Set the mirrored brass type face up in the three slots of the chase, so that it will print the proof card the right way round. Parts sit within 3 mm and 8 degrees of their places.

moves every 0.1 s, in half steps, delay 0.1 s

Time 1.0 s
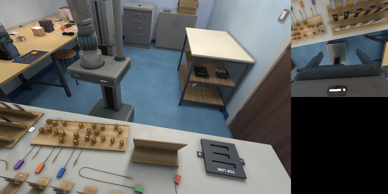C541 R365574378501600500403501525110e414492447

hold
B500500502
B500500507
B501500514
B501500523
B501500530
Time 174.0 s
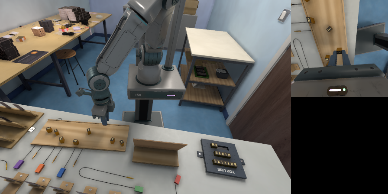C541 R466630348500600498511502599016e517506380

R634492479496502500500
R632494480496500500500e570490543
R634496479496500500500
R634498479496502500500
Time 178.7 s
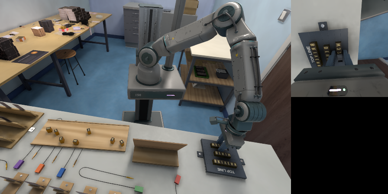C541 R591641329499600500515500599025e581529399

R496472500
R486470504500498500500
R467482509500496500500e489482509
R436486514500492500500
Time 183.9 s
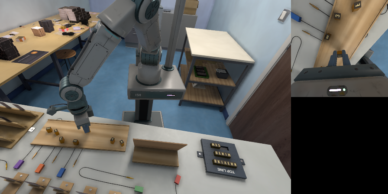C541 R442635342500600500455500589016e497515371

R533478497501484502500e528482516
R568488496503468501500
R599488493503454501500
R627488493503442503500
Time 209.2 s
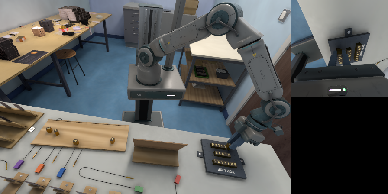C541 R601636328471595488485483403016e570526385

R499508503
R500504506503500501500
R500506504511500500500
R500508500518500497500
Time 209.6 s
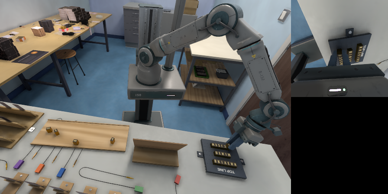C541 R601637329471595489485484403016e570527385

R499514498522500495500
R499514498523500497500
R499512498514500498500
R499508498508500499500
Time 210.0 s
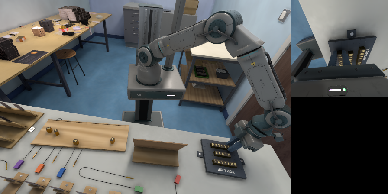C541 R601640328473596503484499401016e568531378

hold
hold
R500502500500500500510
R498502501500500500509
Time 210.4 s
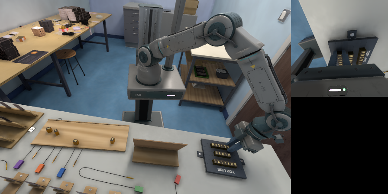C541 R601640328474596505484501401019e567532377

R500500500
hold
R500498500
hold
hold
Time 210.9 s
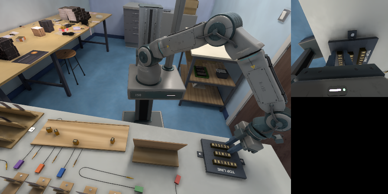C541 R601640328474596505484501401025e567532377

R500484500
R497470499499500498540
R495462498498500496540
R491464495498500494540
R485450489497500488540
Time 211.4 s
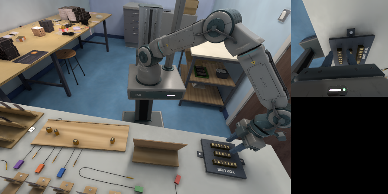C541 R601637328474597504485500401043e565529378

R476430484497500482540e450444516
R468412481497500477514e438434522
R467408479496500476500
R470416480497500477500
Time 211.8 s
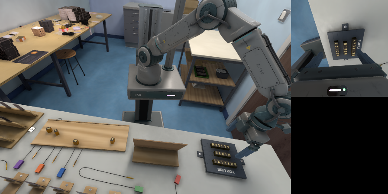C541 R596623325485599502485500401110e556519381

R476428484497500482500
R483450490497500488500
R491468495499500492500
R495486498
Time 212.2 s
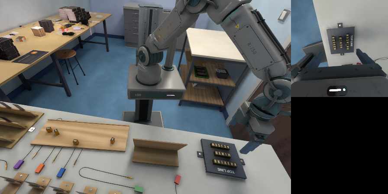C541 R591608322499600500485499401110e545510385

hold
hold
hold
hold
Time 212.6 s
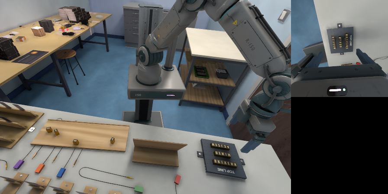C541 R591607321500600500485500401110e544509385

hold
hold
hold
hold
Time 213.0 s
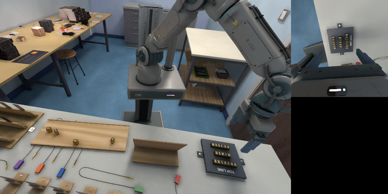C541 R591607321500600500485500401110e544509385

hold
hold
hold
hold
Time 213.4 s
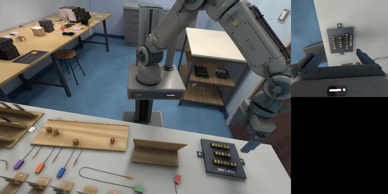C541 R591607321500600500485500401110e544509385

done
